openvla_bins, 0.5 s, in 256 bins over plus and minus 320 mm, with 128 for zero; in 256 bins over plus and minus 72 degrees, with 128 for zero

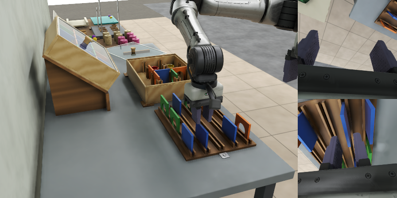R 153 51 818, 3 88 47, -96 16 -24, 24. L 341 -33 585, 2 89 46, -52 -38 76, 94. Base. Camera 1330, -2 -89 -46

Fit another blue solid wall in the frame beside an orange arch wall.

129 132 127 128 128 128 65 128 128 128 128 128 128 255 128 128 128
